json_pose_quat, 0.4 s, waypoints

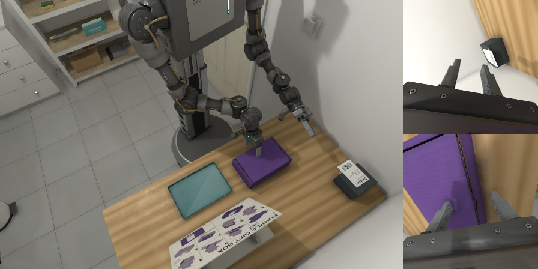R 473 -34 821, 26 -3 -97, -96 13 -26, 76. L 616 183 915, 94 -25 -23, -1 66 -75, 40. Base. Camera 778 -505 1851, -44 27 -86, 61 79 -6
{"right": {"position": [0.473, -0.034, 0.821], "rotation": [0.086, -0.653, 0.746, -0.098], "gripper": 0.076}, "left": {"position": [0.616, 0.183, 0.915], "rotation": [0.522, -0.244, 0.746, -0.336], "gripper": 0.040}, "base": [0.000, 0.000, 0.000]}

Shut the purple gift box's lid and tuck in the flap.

{"right": {"position": [0.473, -0.033, 0.829], "rotation": [0.086, -0.653, 0.746, -0.097]}, "left": {"position": [0.685, 0.212, 0.940], "rotation": [0.438, -0.384, 0.705, -0.406]}}
